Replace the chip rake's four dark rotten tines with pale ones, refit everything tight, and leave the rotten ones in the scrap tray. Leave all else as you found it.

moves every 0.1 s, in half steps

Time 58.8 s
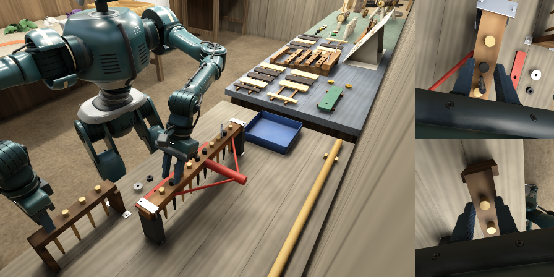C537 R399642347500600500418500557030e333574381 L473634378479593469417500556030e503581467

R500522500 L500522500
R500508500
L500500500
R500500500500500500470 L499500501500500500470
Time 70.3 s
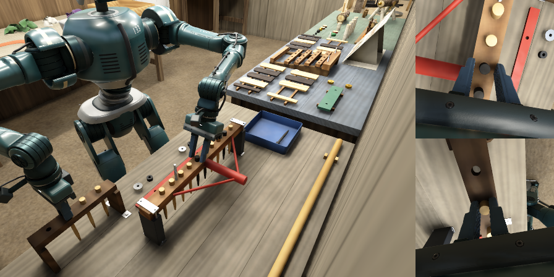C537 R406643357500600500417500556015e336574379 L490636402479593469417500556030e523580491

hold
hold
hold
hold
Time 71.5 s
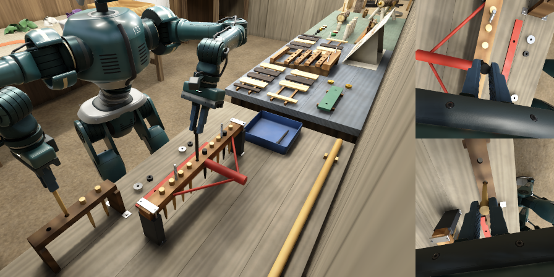C537 R406614357500600500417500556015e335570380 L490606402479593469417500556014e523567491

R507392505e517468493 L504392502501500499500
R521396511 L520400514504500496500
R537406521 L539414529507500493500
R560422535 L564446548515500490500
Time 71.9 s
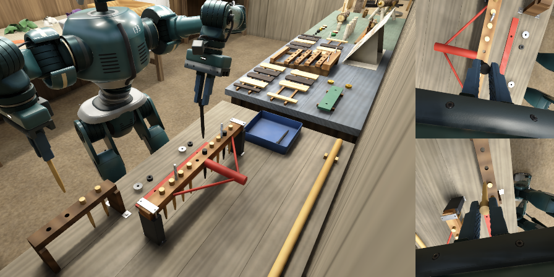C537 R411593360500600500417500556015e341563377 L496586406482594473418500557014e521556491

R578442543 L581478561521500487500
R589464549 L592504570524498484500e513486536
R593480551501500499500e579462486 L592516570524498484500e513490536
R595492552e580466490 L588524569524500484500e512496535
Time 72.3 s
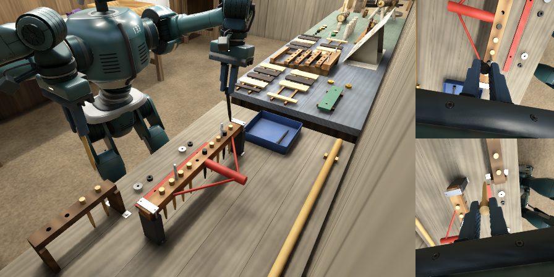C537 R430586371500600500418500557015e357555373 L515587421492599489417500556014e524553498

R595498552e584470495 L587530567524500484500
R595502552e588472499 L587536567524500484500
R596502554 L585540566524500484500
R596502554 L583544566524500484500
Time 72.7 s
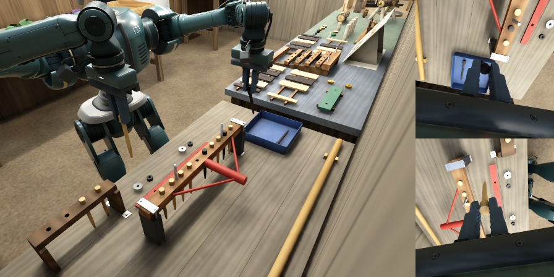C537 R451586382500600500418500557015e376548373 L533595435504600506417500556014e527554505

R595500552 L581548564522500483500
R596500554 L583552563522500483500
R595500552 L579552561524500484500e507512517
R595500552 L577554560524500484500
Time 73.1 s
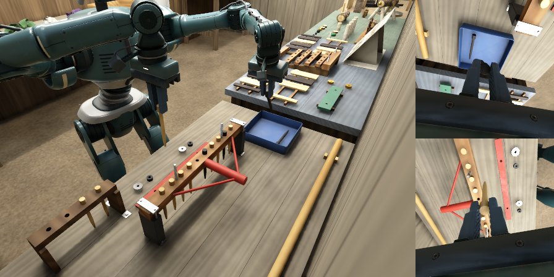C537 R471586393500600500418500557015e397545377 L550607449515596523417500556014e529558510

R593502551 L576556558522500483500
R591518551 L572564557522500483500
R578538543 L567570551524500484500
R547566525 L557578543524500484500
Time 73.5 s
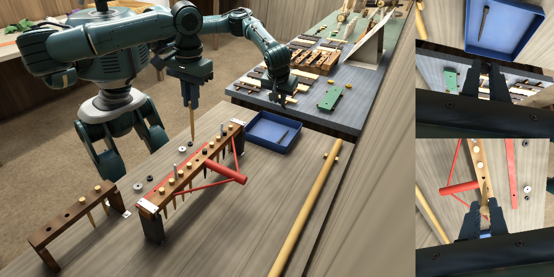C537 R489591403500600500417500557015e415546386 L565621460526588539417500556014e530564511

R518586508e513532496 L549586537522502483500e502534485
R501578499 L535592528521502484500e497540476
R499554499 L523592520521500484500e493548466
R499528499 L512576511515500490500e490540471
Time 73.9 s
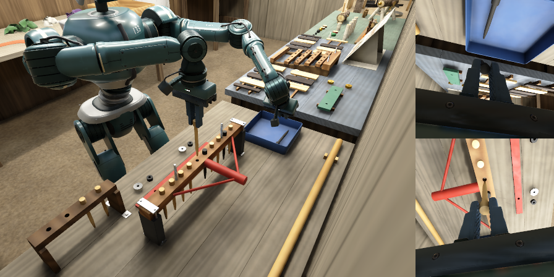C537 R490606403500600500418500557015e417552385 L572640466535578552417500556014e530573506

L504556502
L500530500
hold
hold
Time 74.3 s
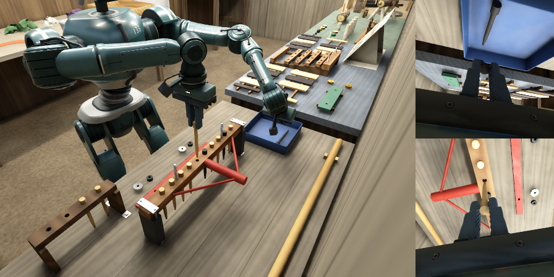C537 R490606403500600500418500557015e417553384 L572646466536577553418500557014e529577503

hold
hold
R500514500 L499518499
R501528499 L500538497
R501538499 L499554496501500499500
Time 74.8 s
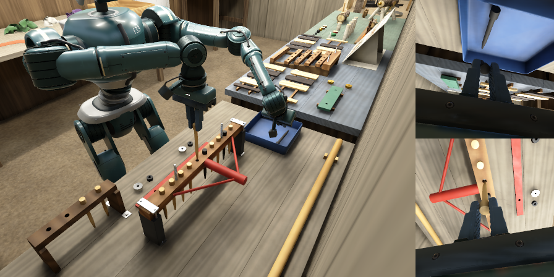C537 R490609403500600500417500556015e417554384 L572650466536577553417500556014e528579502

R501544499 L499556496
R500564500 L496550496
R500584500 L496540493
R500594500 L495534491
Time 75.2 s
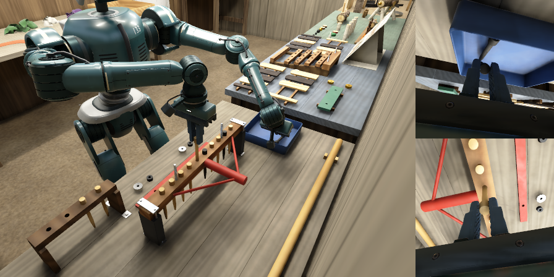C537 R490622403500600500418500557015e418561383 L572660465537576553417500556014e526586498

R500590500 L495528491
R500570500 L496516496
R500544500
R500520500
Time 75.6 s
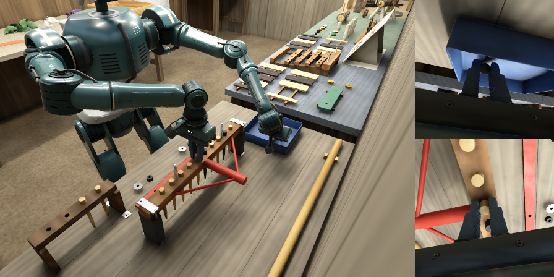C537 R490637403500600500417500556015e419568382 L571664464537576553417500556014e525588497

hold
L501500499499500501500
hold
hold
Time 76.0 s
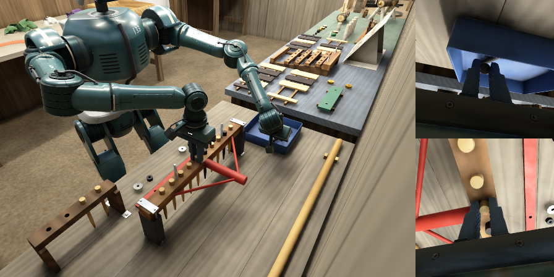C537 R490638403500600500418500557015e419569382 L571664464536577553417500556014e525588497

R500500500500500500513 L500502500500500500513
hold
L500500500
hold
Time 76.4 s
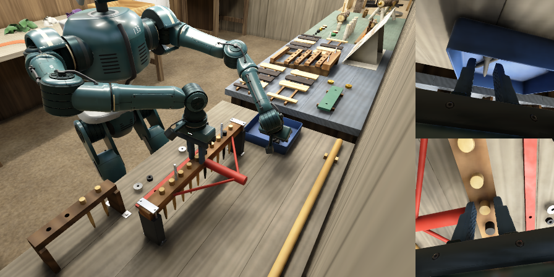C537 R490638403500600500417500556028e419569382 L571664464536577553417500556027e525588497

hold
hold
R500496500 L500496500
R500476500 L500474500
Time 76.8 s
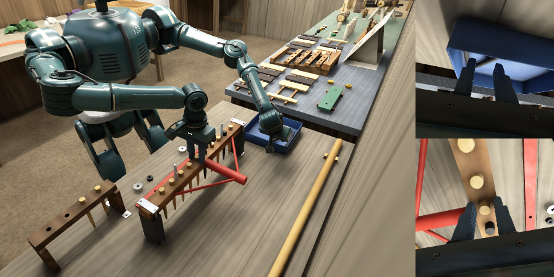C537 R490638403500600500418500557028e419569382 L571664464536577553417500556027e525588497

R500452500500500500503 L500448500497500500503
R497426500 L497422500490500506500e522444534
R490412495 L495404497482500513500e523430549
R459428481 L491394492478500517500
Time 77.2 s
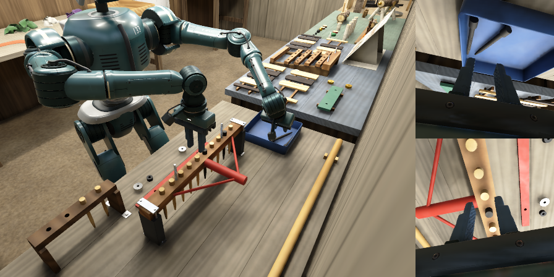C537 R489624403500600500418500557031e417562382 L571648463533582547417501556030e529578504

R426458465 L484392488475500517500
R403484455 L471396480476500518500
R402492453 L461402471476500518500
R403498455 L444416459475500517500
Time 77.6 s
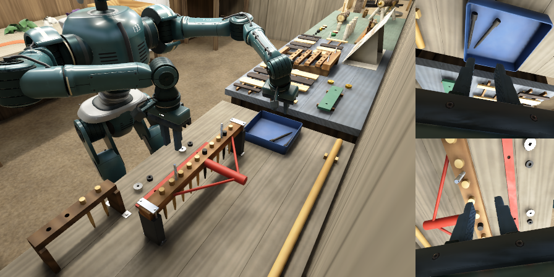C537 R471618394501600500418501557031e398558374 L565626459522593531418500557030e531567513

R402502453 L428432449475498517500e497468505
R402502453e399500486 L413456438476498518500
R401500452 L405476432476500518500
R403498455 L403492431473500518500
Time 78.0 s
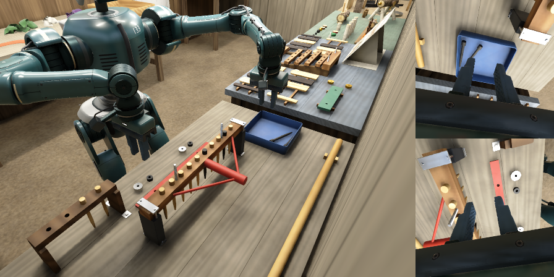C537 R450618385501600500417501556031e376559370 L547615446510599513417500556030e530563513

R403502455 L403500431473500518500
R402500453 L401502428473500518500
R402500453 L399502429475500517500e496510474
R402506453 L401500431473500518500e496508477
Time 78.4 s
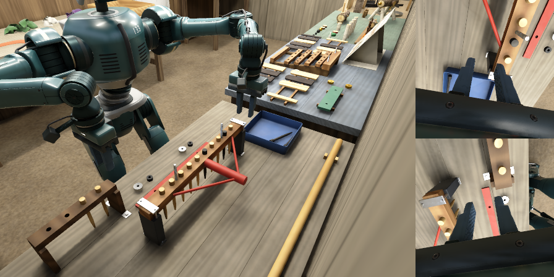C537 R429618375501600500417500556031e354564372 L526615431497600494417500556030e530566509

R408518456 L402500429473500518500e494510476
R428546468 L402500429473500518500
R454570479 L405502432476500518500
R479572489 L413522438479502516500
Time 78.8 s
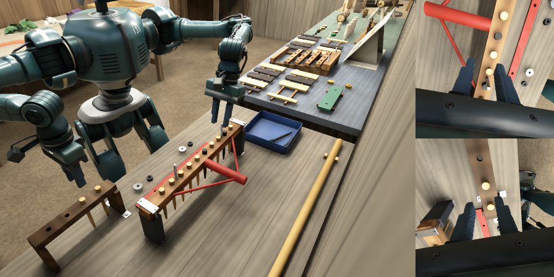C537 R414627368501600501417500556031e339570377 L505615416484596476417500556030e528569503

R495554497499500501500 L432544451484502512500
R500530500 L459556472490500506500
L488552492e500522500
L500532500
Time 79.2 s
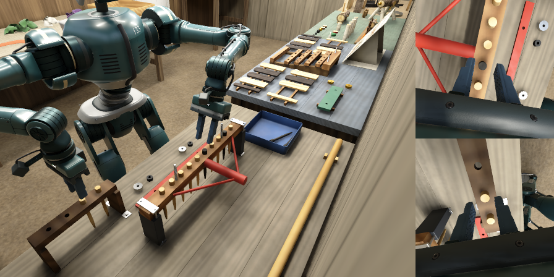C537 R413634367500600500417500556031e339571377 L496625410479593469417500556030e527576499

R500500500
hold
hold
R500522500 L500522503
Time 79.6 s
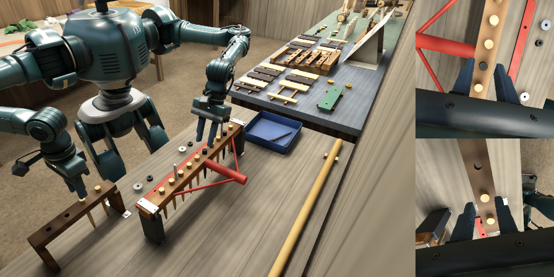C537 R413634367500600500417500556031e339571377 L496626410479593469417500556030e527576499

R501542501 L501542504
R500548500e506502498 L500548503
R501538499 L500536500
R500522500 L499522501
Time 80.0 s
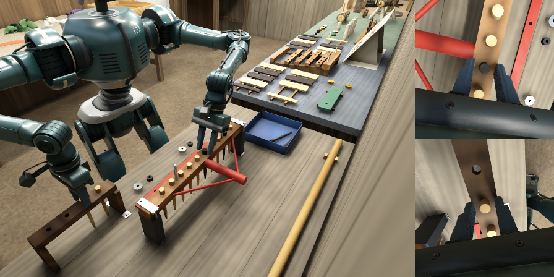C537 R413643367500600500417500556031e340572377 L496635410479593469417500556030e527580500

hold
R500500500
R500500500500500500470 L500500500500500500470
hold
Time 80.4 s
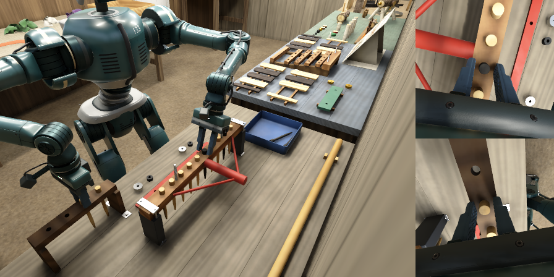C537 R413644368500600500418500557022e340572377 L496636410479593469417500556024e527581500

hold
hold
hold
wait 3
R500476500 L500476500
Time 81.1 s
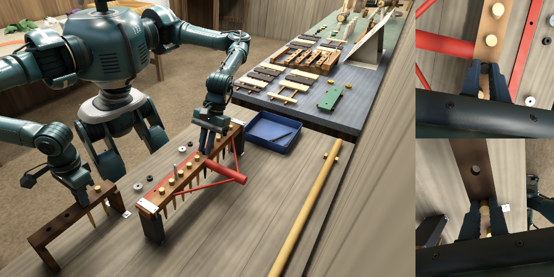C537 R413644368500600500417500556015e340572377 L496636410479593469417500556014e527581500

R500448500 L500448500
R500418500 L500418500
R500398500e497492503 L500400500e500448497
R500390500e497476503 L500390500e496442496
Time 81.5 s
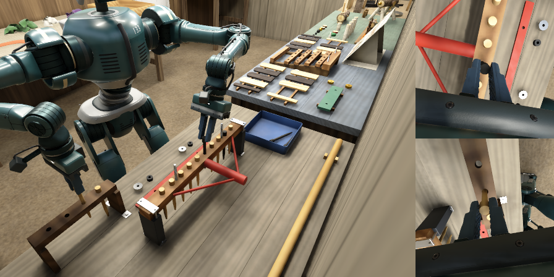C537 R413628367500600500417500556015e339570377 L496620410479593469417500556014e527573500

R501390501 L500388500e495446494
R505390503 L501390501e492446494
R511392506 L507392502501500499500
R530402516 L525402516506500495500
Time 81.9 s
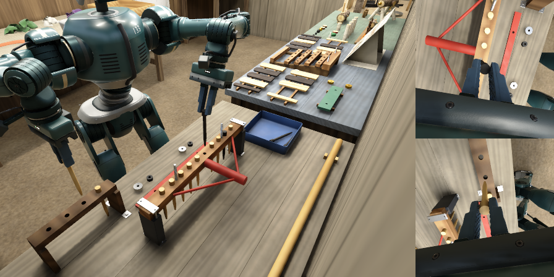C537 R414604368500600500417500556015e341564377 L496596411479593469417500556014e526562499

R552416529 L545418532512500492500
R574436541 L571452549518498490500
R588458548e583452485 L587488562522500486500
R596478551501500499500e588454491 L594514566525500483500
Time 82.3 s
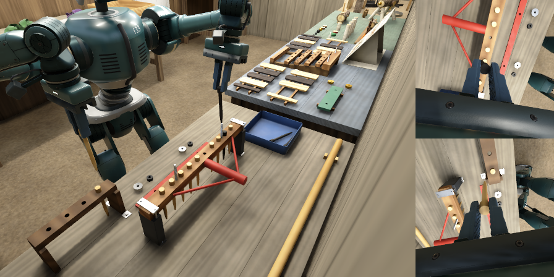C537 R428590376499600500417500556015e356554373 L510585420486597480417500556014e526555502

R598490552 L595524568525500483500
R599498554 L594534566527500482500e508500530
R599500554 L590538565527500482500e507500526
R598502552 L588544563524500482500e509508522
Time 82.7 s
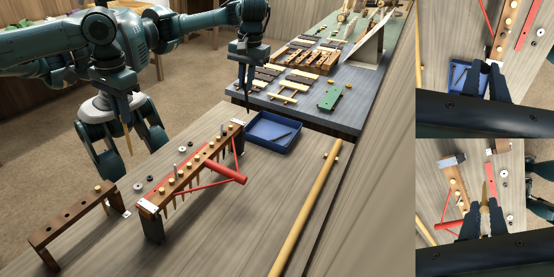C537 R449589387500600500417500557015e377547373 L530592434499600499417500556014e528555508

R598502552 L586550563524500482500e509512522
R599500551 L584554562525500483500
R599500551 L582554559525500483500
R598500552 L580558557525500483500
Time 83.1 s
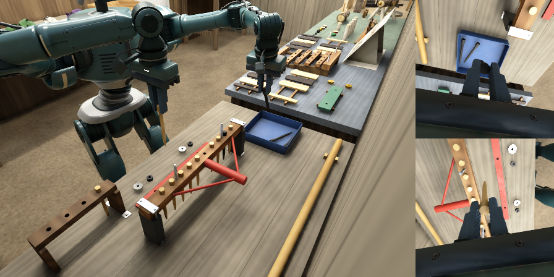C537 R470589398500600500417500557015e399544379 L548603447511598517417500556014e529558512

R598502552 L577562557527500482500
R596506551 L572568554524500482500e506522500
R591516548 L568574549524500482500e503522497
R565548533 L560580543524500482500
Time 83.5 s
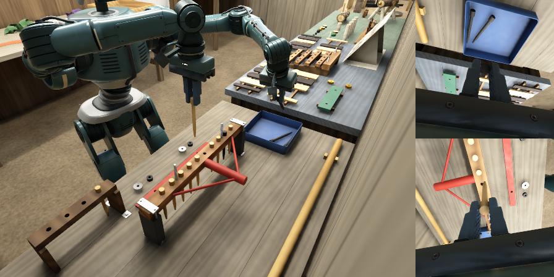C537 R491590409500600500418500557015e419545389 L564618459524591535417500556014e530563512

R534578518 L550588535525500483500
R512578505 L537596526525502483500
R503556500 L524594518522502483500
R500528500 L512580511515500487500
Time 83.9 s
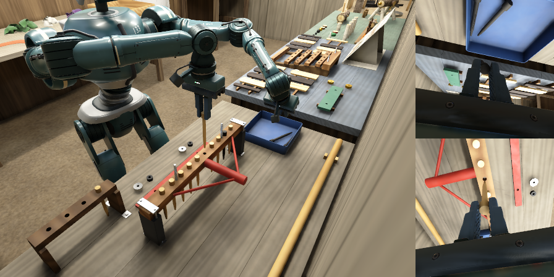C537 R496605412500600500417500556015e424551390 L572638466534579550418500557014e530573507

L505558503507500493500
L500530500
R499498499
hold
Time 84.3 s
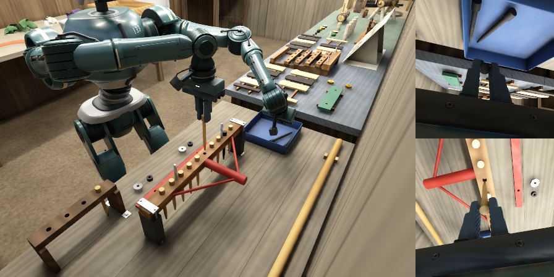C537 R495606412500600500417500556015e423552390 L573646466537577553418501557014e529578504

L500500500
R500502500 L500504500
R500514500 L500520500
R499528499 L500536497e494512487
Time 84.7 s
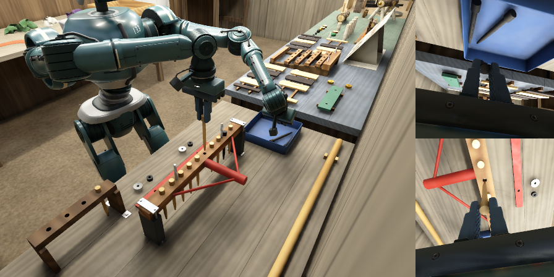C537 R495607412500600500417500556015e423552390 L573647466537577553417501556014e529579503

R500536497 L500550497
R501544499 L499556496
R501564501 L496552496
R501586501e509534498 L495540491
